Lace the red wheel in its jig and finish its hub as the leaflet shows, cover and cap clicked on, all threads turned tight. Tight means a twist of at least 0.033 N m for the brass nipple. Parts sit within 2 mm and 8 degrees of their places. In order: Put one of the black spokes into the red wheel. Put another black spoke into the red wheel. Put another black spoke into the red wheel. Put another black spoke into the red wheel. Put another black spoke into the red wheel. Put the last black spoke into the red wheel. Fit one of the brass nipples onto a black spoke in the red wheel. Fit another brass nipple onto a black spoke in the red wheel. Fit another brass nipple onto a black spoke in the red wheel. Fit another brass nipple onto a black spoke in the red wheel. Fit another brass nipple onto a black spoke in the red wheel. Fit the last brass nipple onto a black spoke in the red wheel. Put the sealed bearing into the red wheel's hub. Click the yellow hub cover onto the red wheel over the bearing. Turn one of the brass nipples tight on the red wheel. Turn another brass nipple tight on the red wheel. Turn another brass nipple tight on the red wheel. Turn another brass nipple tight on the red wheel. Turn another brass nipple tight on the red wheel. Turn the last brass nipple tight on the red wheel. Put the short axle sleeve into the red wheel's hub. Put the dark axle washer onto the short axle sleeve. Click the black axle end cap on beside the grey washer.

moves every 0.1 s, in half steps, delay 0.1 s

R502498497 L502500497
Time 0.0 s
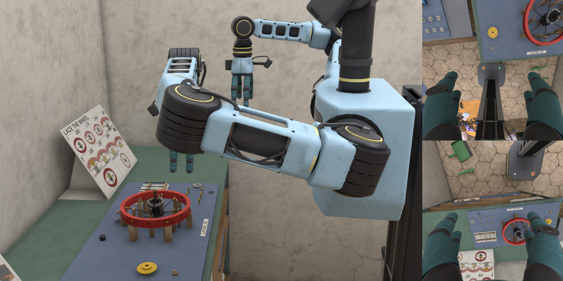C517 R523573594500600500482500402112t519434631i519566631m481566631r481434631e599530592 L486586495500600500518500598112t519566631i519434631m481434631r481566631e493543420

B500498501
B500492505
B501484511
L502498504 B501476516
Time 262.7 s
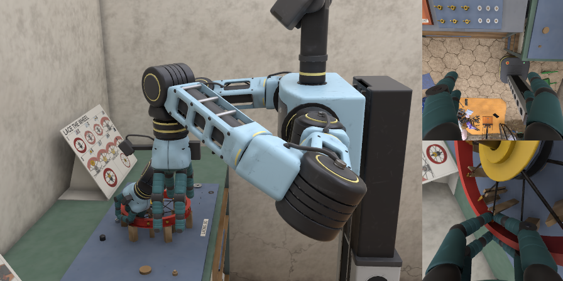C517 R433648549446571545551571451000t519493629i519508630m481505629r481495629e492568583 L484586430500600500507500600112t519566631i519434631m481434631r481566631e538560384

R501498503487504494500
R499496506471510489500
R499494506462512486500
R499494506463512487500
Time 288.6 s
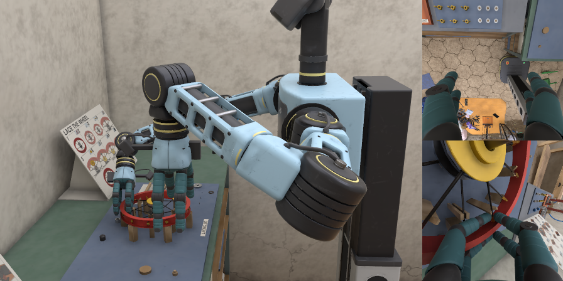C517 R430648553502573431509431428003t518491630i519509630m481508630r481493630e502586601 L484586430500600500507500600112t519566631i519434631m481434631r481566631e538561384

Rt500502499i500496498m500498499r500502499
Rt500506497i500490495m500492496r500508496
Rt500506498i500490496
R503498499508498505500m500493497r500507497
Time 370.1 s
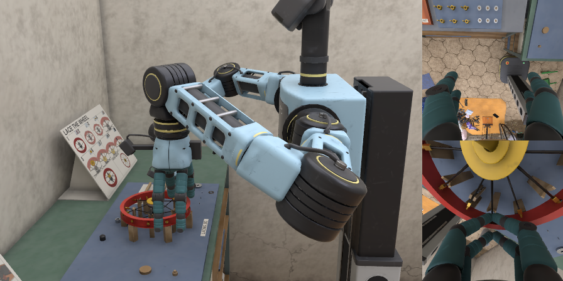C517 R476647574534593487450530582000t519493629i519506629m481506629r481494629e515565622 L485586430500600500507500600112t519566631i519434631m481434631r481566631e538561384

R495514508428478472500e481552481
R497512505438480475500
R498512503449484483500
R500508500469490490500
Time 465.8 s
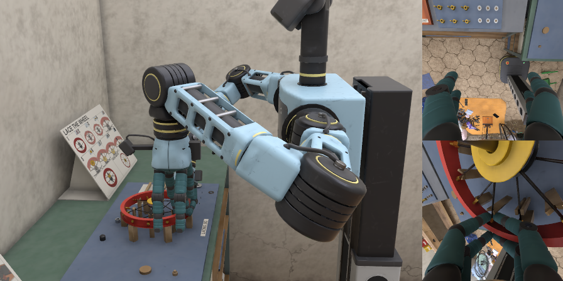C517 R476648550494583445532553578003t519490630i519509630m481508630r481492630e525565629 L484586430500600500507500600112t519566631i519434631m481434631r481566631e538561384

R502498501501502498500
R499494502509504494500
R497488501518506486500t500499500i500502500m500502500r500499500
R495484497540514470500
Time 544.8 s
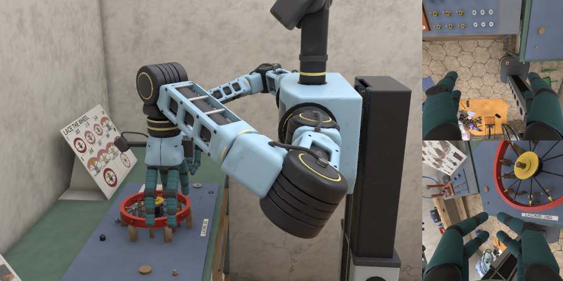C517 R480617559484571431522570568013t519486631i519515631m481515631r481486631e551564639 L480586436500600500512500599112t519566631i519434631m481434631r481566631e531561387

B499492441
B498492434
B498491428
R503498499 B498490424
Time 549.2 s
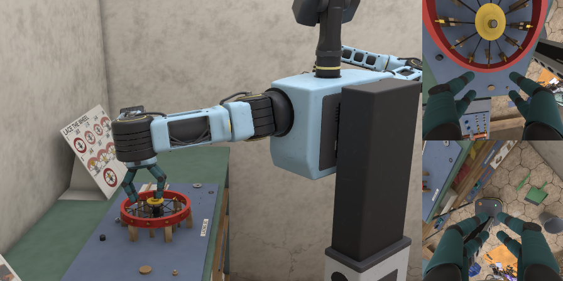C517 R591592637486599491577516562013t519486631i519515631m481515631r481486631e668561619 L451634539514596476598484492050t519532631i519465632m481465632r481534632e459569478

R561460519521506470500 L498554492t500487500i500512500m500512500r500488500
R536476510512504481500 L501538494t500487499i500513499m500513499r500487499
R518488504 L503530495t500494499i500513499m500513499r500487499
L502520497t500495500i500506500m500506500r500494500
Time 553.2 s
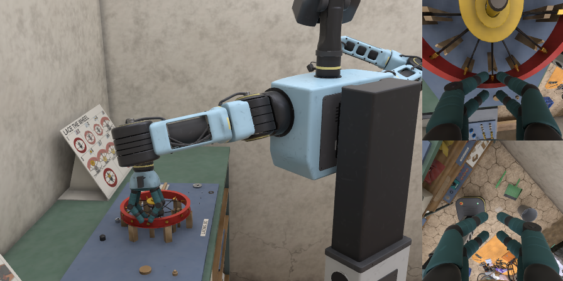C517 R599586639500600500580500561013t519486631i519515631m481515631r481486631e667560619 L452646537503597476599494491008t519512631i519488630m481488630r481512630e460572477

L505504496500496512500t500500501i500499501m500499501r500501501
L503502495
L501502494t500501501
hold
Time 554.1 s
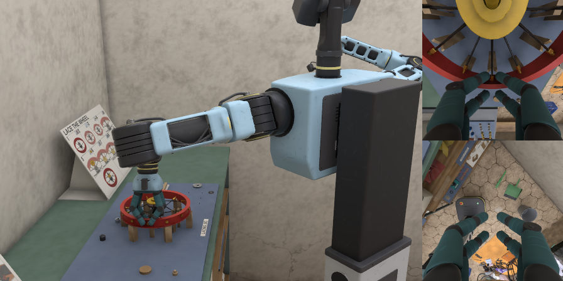C517 R599586639500600500580500561013t519486631i519515631m481515631r481486631e667560619 L453647536499597476600499492007t519511631i519488631m481488631r481511631e460572476

Lt500498499i500504498m500504498r500496498
Lt500498499m500503499r500497499
hold
hold
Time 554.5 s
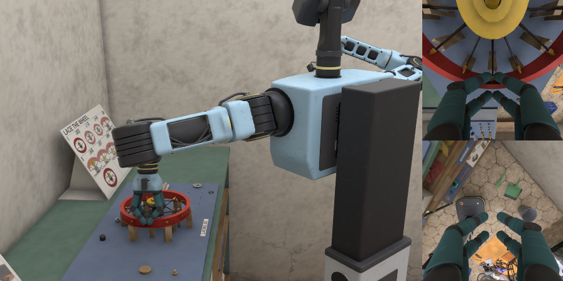C517 R599586639500600500580500561013t519486631i519515631m481515631r481486631e667560619 L453647536499597476600499492002t519509630i519491630m481493629r481507629e460572476

Lt500494498i500509497m500508497r500492497
Lt500488495i500518492m500516492r500484492
Lt500486493i500522488m500520488r500480488
hold
L503500499501498506500t500486493i500522487m500520488r500480488
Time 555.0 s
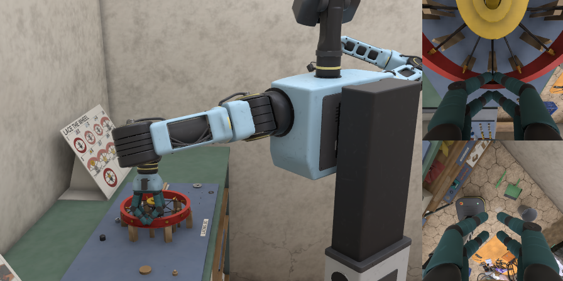C517 R599586639500600500580500561013t519486631i519515631m481515631r481486631e667560619 L453647536499597476600499492000t519507629i519492630m481495629r481505629e460572476

L506500499503494518500m500519489r500481489
L508500498504490535500
L513500498504484550500
L514502500506480563500e495506511
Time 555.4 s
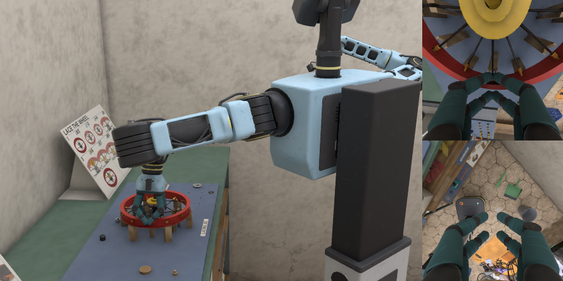C517 R599586639500600500580500561013t519486631i519515631m481515631r481486631e667560619 L453647536487597477599512497000t519507629i519492630m481495629r481505629e460572476

L514504500507478568500
L513504501509478569500
L515506502509480569500
L513506501510482563500
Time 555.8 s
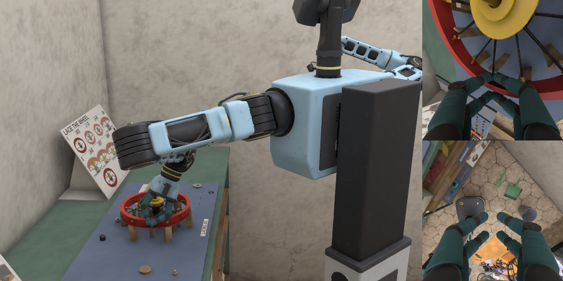C517 R599586639500600500580500561013t519486631i519515631m481515631r481486631e667560619 L454648536454586477587549510000t518507629i519492630m481495629r481505629e459574479

L511506502509486553500
L507504500507490538500
L504500500503494521500
L503498499499500502500
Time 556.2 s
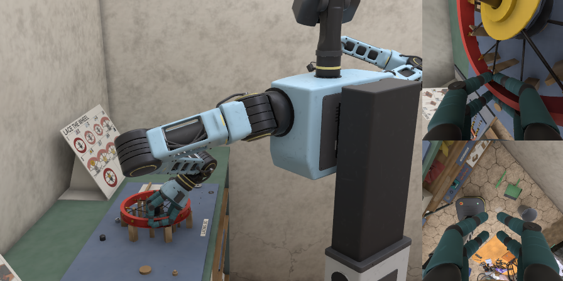C517 R599586640500600500580500561013t519486631i519515631m481515631r481486631e667560619 L455648537432570477567572520000t518507629i519492630m481495629r481505629e459581487

L498496499495506481500
L497494498493510465500
L495492497493512458500
L497494498496510465500
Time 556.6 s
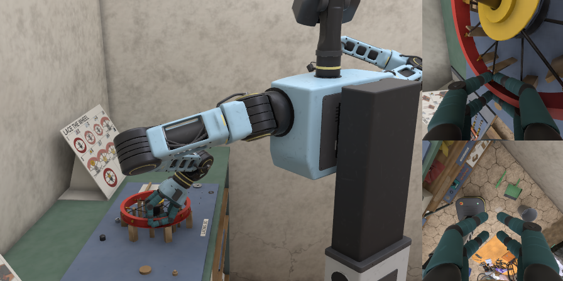C517 R599586640500600500580500561013t519486631i519515631m481515631r481486631e667560619 L455648537443579477578561514000t518507629i519492630m481495629r481505629e459577483

L498496499498506477500
hold
hold
hold
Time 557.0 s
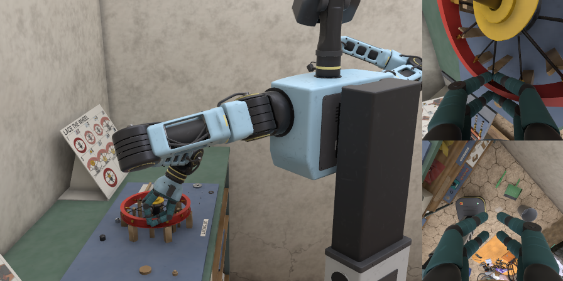C517 R599586639500600500580500561013t519486631i519515631m481515631r481486631e667560619 L455648537450584477584553512000t518507629i519492630m481495629r481505629e459576481

hold
Lt500493497i500512494m500510495r500490495
Lt500499500i500499500m500499500r500499500
Lt500502500i500498500m500498500r500502500
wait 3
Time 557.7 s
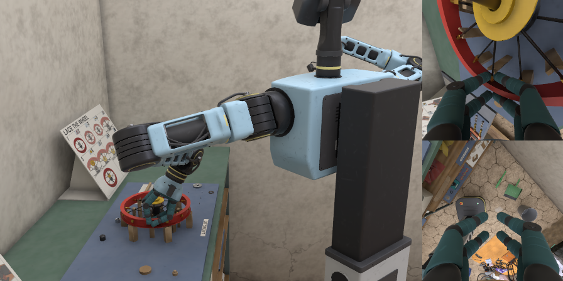C517 R599586640500600500580500561013t519486631i519515631m481515631r481486631e667560619 L455648537450584477584553512004t518509630i519490630m481492629r481507629e459575481

L501496498500502493500
L502490501499506483500
L494486501495514459500t500501500i500499500m500499500r500501500
L487484502491522431500
L479488499490530407500t500502500m500498500r500502500
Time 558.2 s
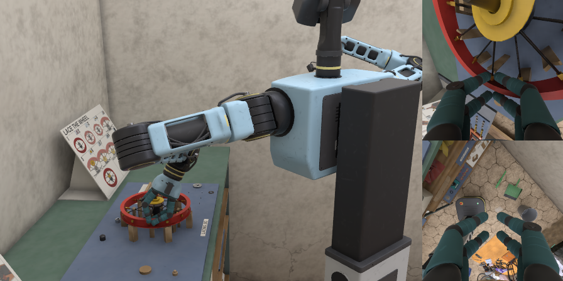C517 R600586640500600500580500561013t519486631i519515631m481515631r481486631e667560619 L455647537462590477591540506004t518510630i519489630m481492629r481508629e460573478

L473492502491534389500t500503501i500498500m500496501r500504501
L472498504497536380500t500501501i500499500m500497501
L474506505499536380500t500501501i500499501m500497502r500503502
L481510505504532394500
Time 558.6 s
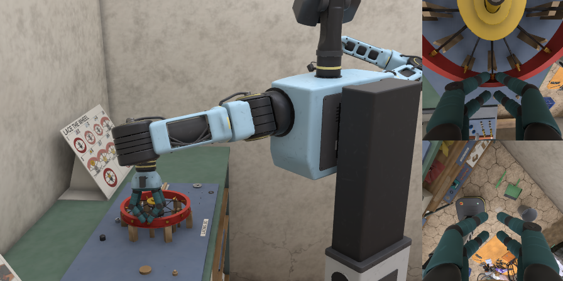C517 R599586639500600500580500561013t519486631i519515631m481515631r481486631e667560619 L451646537519594472596477486008t518512630i519488630m481489630r481511630e458573483

L489514503505526416500
L497512498504518441500
L500510496502510463500
L501506494500506481500t500499500i500503499m500503499r500497499
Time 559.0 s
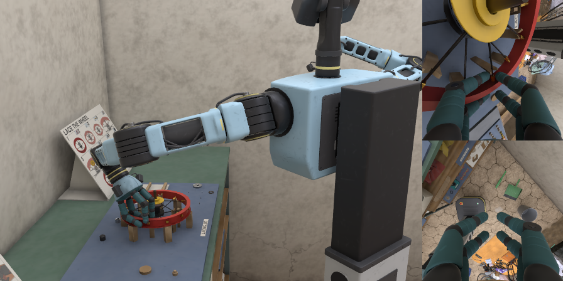C517 R599586640500600500580500561013t519486631i519515631m481515631r481486631e668560619 L450648537555577469573437474009t518512631i519487631m481487631r481512631e457578493

Lt500497499i500505498m500505498r500495498
Lt500499500i500502499m500503499r500497499
L501500498500500500500t500498500i500504499m500504499r500496499
Li500503499
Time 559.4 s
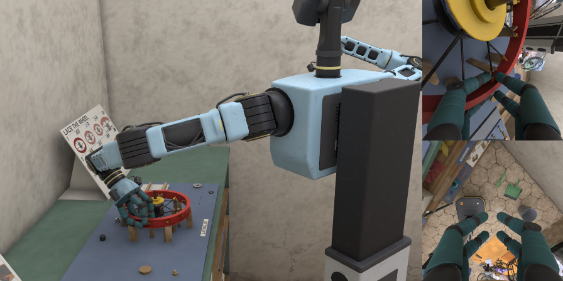C517 R599586640500600500580500561013t519486631i519515631m481515631r481486631e668560619 L450648537561572467567431472004t518510630i519490630m481491630r481509630e457580496

Lt500498499
Li500503499m500502499r500498499
hold
Lt500499500i500504499
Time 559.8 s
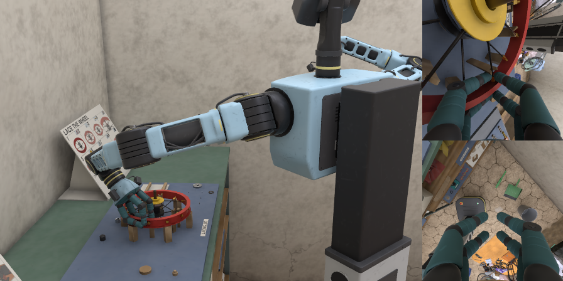C517 R599586639500600500580500561013t519486631i519515631m481515631r481486631e668560619 L450648537561572467567431472002t518510630i519491630m481492630r481507630e457580496

hold
Lt500497499i500505498m500503499r500496499
Lt500495498i500509496m500507497r500493497
L502498497501500503500t500494498i500510496m500508497r500492497
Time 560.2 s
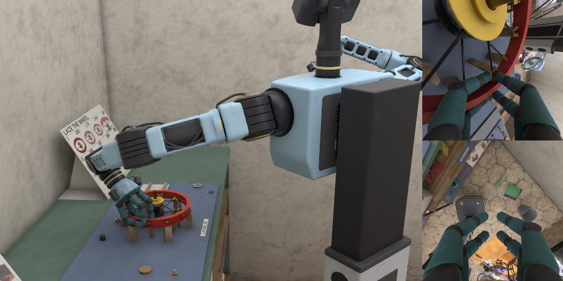C517 R599586639500600500580500561013t519486631i519515631m481515631r481486631e668560619 L450648537561572467567431472002t518509630i519492630m481493629r481506629e457580496

L504496498499496513500
L507494497499490528500m500508497
L509492496499484547500
L512492496501480562500
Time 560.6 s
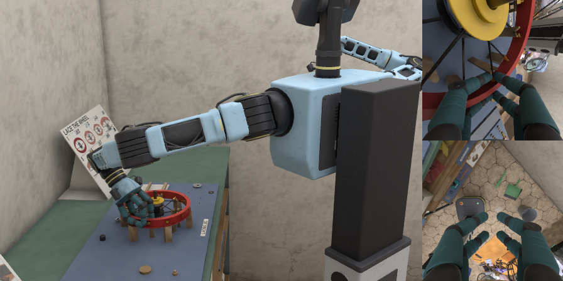C517 R599586640500600500580500561013t519486631i519515631m481515631r481486631e668560619 L450648537556576468572436474000t518508630i519492630m481494629r481506629e457579493

L515492495501478571500
L517492496503476575500
L517494496503476575500t500494497i500511495m500509496r500491496
L518496497505476576500t500493496i500514493m500511494r500488494
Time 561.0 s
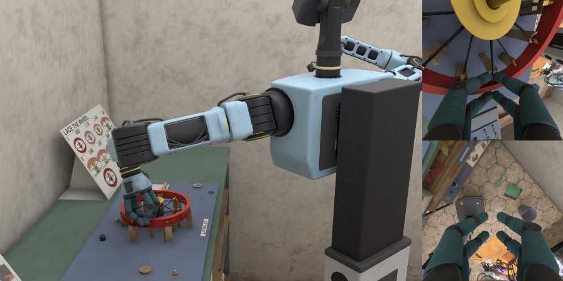C517 R599586639500600500580500561013t519486631i519515631m481515631r481486631e668560619 L451648537525593473594470484000t518508630i519492630m481494629r481506629e459573481

L518498497505476576500t500491496i500516492m500513493r500486493
L517500499506476574500t500490495i500518490m500516491r500484491
L517502499507474575500t500489495i500521489m500518490r500482490e496508514
L517504499507476575500t500487494i500523487m500520488r500480488
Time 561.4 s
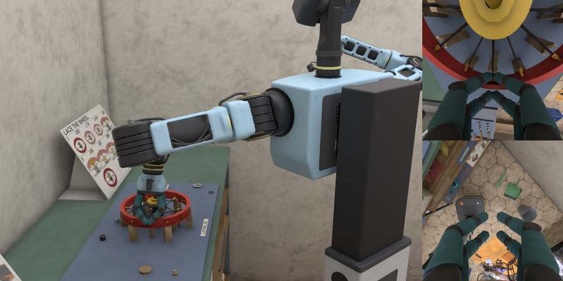C517 R599586639500600500580500561013t519486631i519515631m481515631r481486631e667560619 L453647536480595477598520500000t518508629i519493630m481495629r481505629e460572476

L516504501509476576500
L516506501510478575500
L513506501510482563500
L512506500507486549500
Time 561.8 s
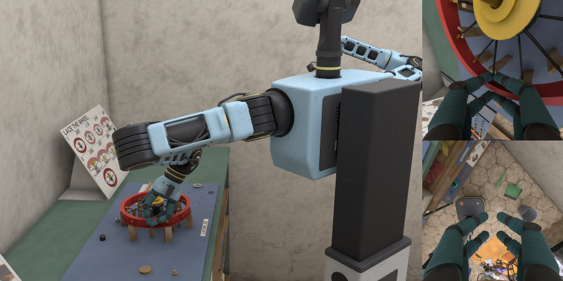C517 R599586639500600500580500561013t519486631i519515631m481515631r481486631e667560619 L455648536444579477579560515000t518508630i519493630m481495629r481505629e458578484

L509502501504492531500
L504500500502496513500
L501498498496502491500
L499496497494508472500
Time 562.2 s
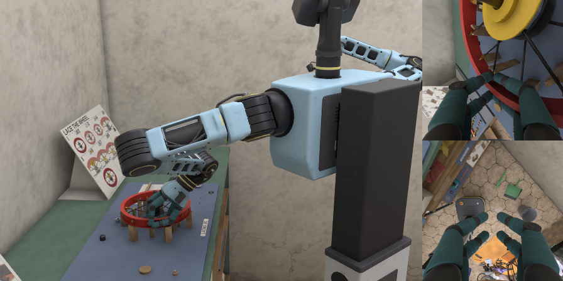C517 R599586639500600500580500561013t519486631i519515631m481515631r481486631e667560619 L455648537432570476567572521000t518508630i519493630m481495629r481505629e458580488

L497494498492512460500
L497492498493512458500
L498494499497510470500
Lt500493496i500516491m500513493r500487493
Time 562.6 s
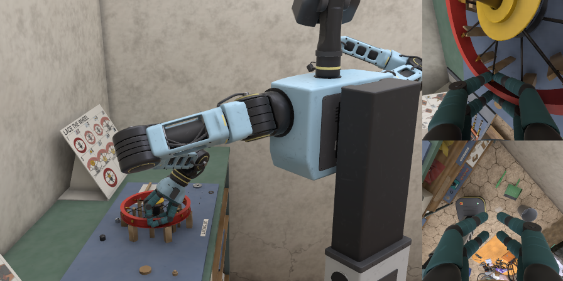C517 R599586639500600500580500561013t519486631i519515631m481515631r481486631e667560619 L455648537445580477580558514000t518507630i519493630m481495629r481505629e459576483

L501498498500502496500t500494498i500514493m500510495r500489495
Lt500493496i500516491m500513493r500487493
Lt501490496i500519490m500515492r500484492
Lt501488494i500521488m500518490r500482490
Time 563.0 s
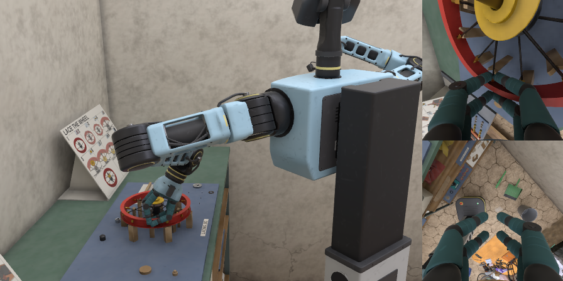C517 R599586639500600500580500561013t519486631i519515631m481515631r481486631e667560619 L454648537450584478584553512000t518508630i519493630m481494629r481506629e459575481

Lt500494498i500511495m500509496r500491496
Lt499500500i500499500m500499500r500501500
Lt499503500i500498500m500498500r500503500
Li500498500m500498500
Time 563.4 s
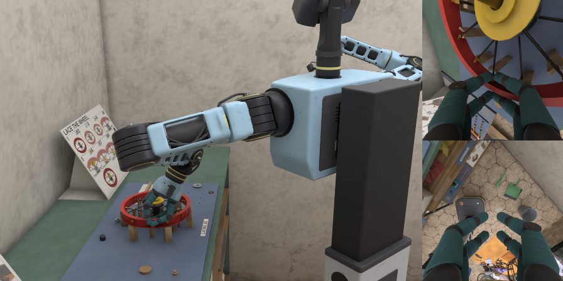C517 R599586639500600500580500561013t519486631i519515631m481515631r481486631e667560619 L455648537450584478584553512000t518509630i519492630m481494629r481506630e459575481

hold
hold
L501496498499502494500
L502490501497506482500t500499500
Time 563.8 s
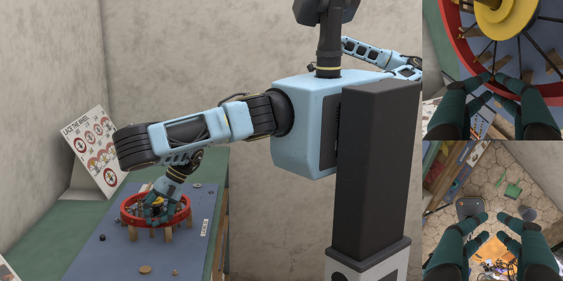C517 R599586640500600500580500561013t519486631i519515631m481515631r481486631e667560619 L455648537450584477584553512005t518511630i519490631m481492630r481508629e459575481

L496486502495512459500t500501500i500499500m500498500r500501500
L489486503491522431500
L479488499491530405500t501502501i500497500m500497501r500504501
L471492501492536387500t501502501m500496501r500504501
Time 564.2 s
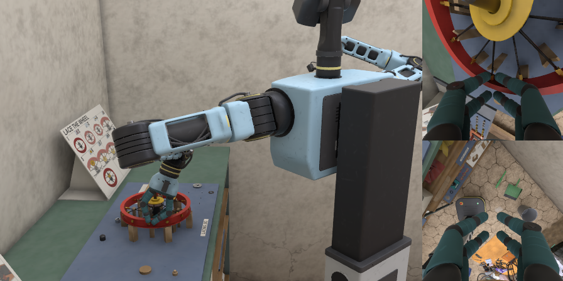C517 R600586640500600500580500561013t519486631i519515631m481515631r481486631e667560619 L455646537467591477594535505006t518511630i519489631m481491630r481509629e459572478

L470498503497536380500t501500501i500499500m500498501r500503501
L472504506501536381500m500498501
L481510505504530394500t500500501r500501501
L489514503505524416500t500501500
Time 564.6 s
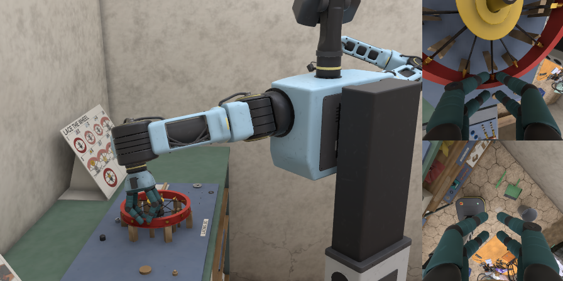C517 R599586639500600500580500561013t519486631i519515631m481515631r481486631e667560619 L451646537527592472593468484009t519512631i519487631m481488631r481512630e458573483

L497512498504518441500
L500510496502512463500
L503506495500506481500t500497499i500502499m500503499r500497499
Lt500496499i500504499m500505498r500495498
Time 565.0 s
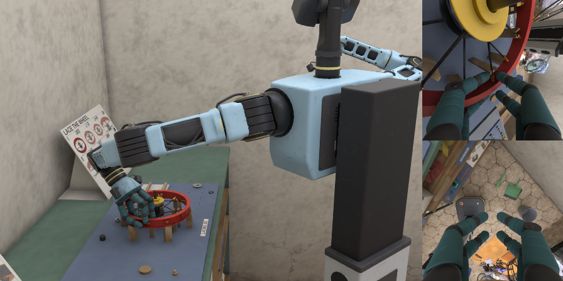C517 R599586640500600500580500561013t519486631i519515631m481515631r481486631e668560619 L450648537559574468570433473009t519513631i519487631m481487631r481513631e457579495

Lt500496499
hold
hold
Lt500499500m500501500r500499500
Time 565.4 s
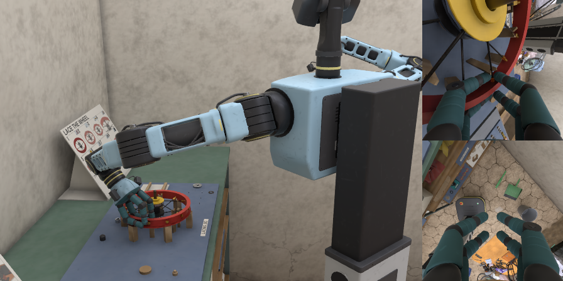C517 R599586640500600500580500561013t519486631i519515631m481515631r481486631e667560619 L450648537561572468567431473003t519509630i519490630m481492629r481509629e457580496

Lr500499500
Li500502499m500501500
Lt500499500r500499500
Lm500501500
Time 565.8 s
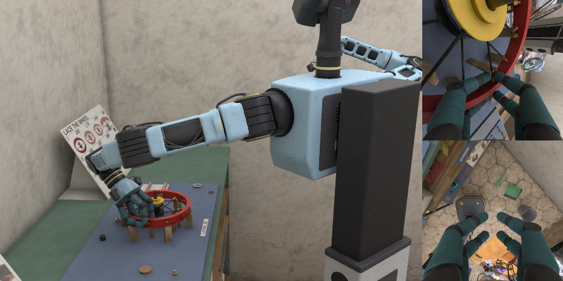C517 R599586639500600500580500561013t519486631i519515631m481515631r481486631e667560619 L450648537561572468567431473002t519509630i519490630m481492629r481508629e457580496

hold
Lt500498499r500499500
Lt500497499i500504499m500503499r500497499
Lt500492496i500511495m500510495r500490495
Lt500487493i500520490m500518490r500482490
Lt500486492i500522488m500520488r500480488
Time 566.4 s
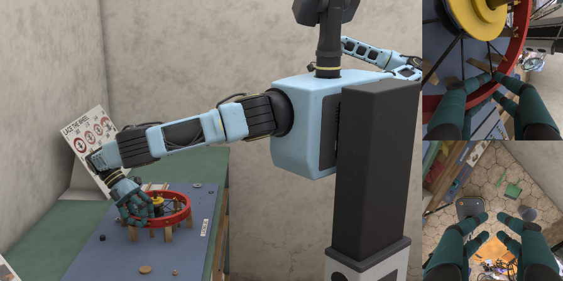C517 R599586639500600500580500561013t519486631i519515631m481515631r481486631e667560619 L450648537561572467567431473000t519508630i519491629m481494629r481506629e457580496

L501498498502500501500t500487493m500519489r500481489
L502496497500498512500t500487494
L504494498500494526500
L507492497500488545500
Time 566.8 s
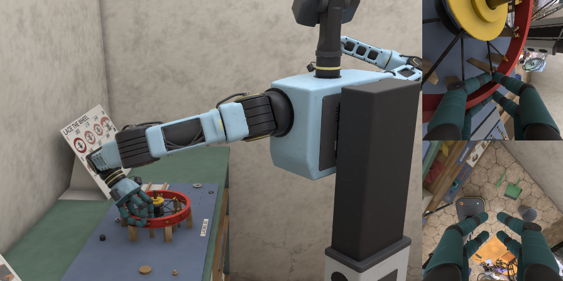C517 R599586640500600500580500561013t519486631i519515631m481515631r481486631e667560619 L450648537557576468572436473000t519507629i519492629m481495628r481505629e457578494

L511492497500482561500
L514492497501478571500
L517492496503476575500
L515492498505474576500
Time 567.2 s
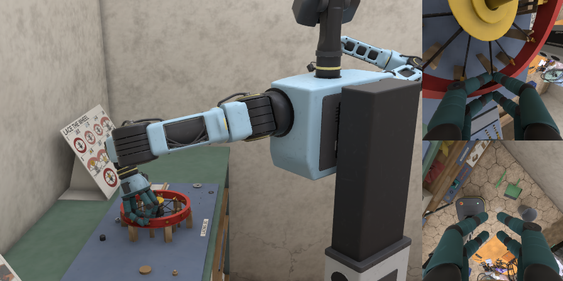C517 R599586639500600500580500561013t519486631i519515631m481515631r481486631e667560619 L451648537531591472591463481000t519507629i519492629m481495628r481505629e458574485

L515494498506474574500
L515498498506474574500
L518500497506476574500
L517502499506476577500e496506510
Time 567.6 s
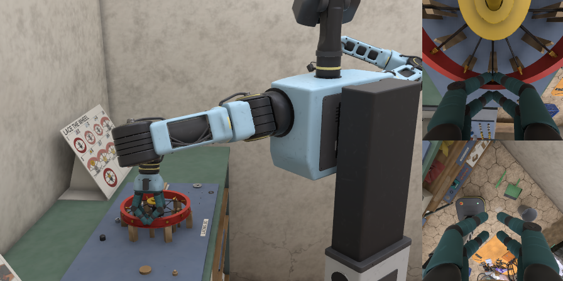C517 R599586639500600500580500561013t519486631i519515631m481515631r481486631e667560619 L453647536491597477600508496000t519507629i519492629m481495628r481505629e460571476

L517504499507476575500
L516504501509476576500
L516506501510476575500
L513506501511480566500
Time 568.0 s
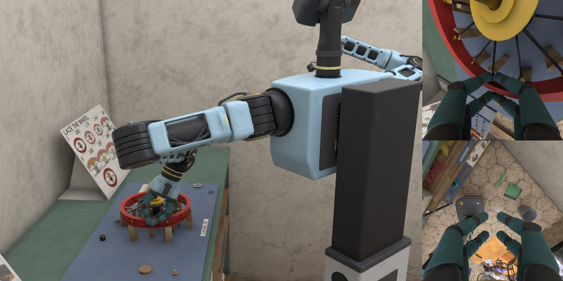C517 R599586640500600500580500561013t519486631i519515631m481515631r481486631e667560619 L454648537453585477586550510000t519507629i519492629m481495628r481505629e459574480

L512504500509486553500
L507502500505492534500
L506500499500496514500
L501498498498502492500
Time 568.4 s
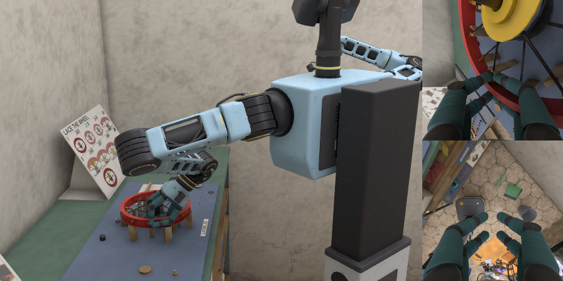C517 R599586640500600500580500561013t519486631i519515631m481515631r481486631e667560619 L455649537432570476567572520000t519507629i519492629m481495628r481505629e458580488

L498496496495508474500
L496494495494512461500
L496492495493512458500
L497494498496508469500
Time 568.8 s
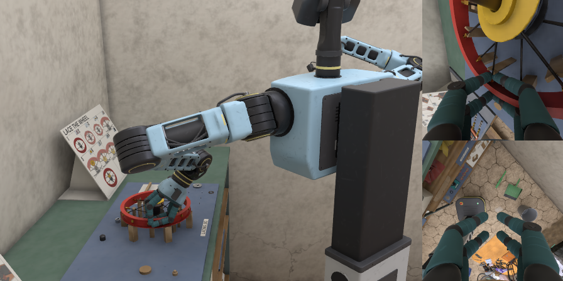C517 R599586640500600500580500561013t519486631i519515631m481515631r481486631e668560619 L455648537442578477578561515000t519506629i519492630m481495628r481505629e458578485

hold
hold
Lt500490495i500519490m500516491r500484491
Lt500495498i500512495m500509496r500491496
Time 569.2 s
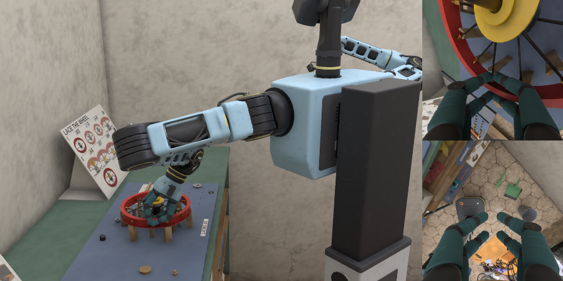C517 R599586640500600500580500561013t519486631i519515631m481515631r481486631e668560619 L455648537450584477584553512000t519507630i519492630m481495629r481506629e459575482

Lt500497499i500508497m500506498r500494498
Lt500498499i500505498m500503499r500497499
Lt500499499i500501499m500501499r500499499
Lt500501499i500499499m500499499r500501499
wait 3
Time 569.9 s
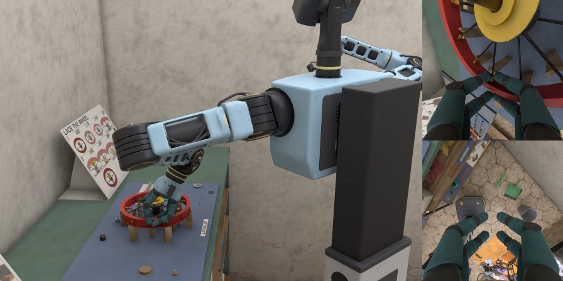C517 R599586640500600500580500561013t519486631i519515631m481515631r481486631e667560619 L455648537450584477584553512003t519509629i519490630m481493629r481508629e459575481

L501496498499502494500
L502490501497506482500
L497486501495512462500t500501500i500499500m500499500r500501500
L488484500492520434500
L479488499491528408500t500503501i500498501m500497501r500503501
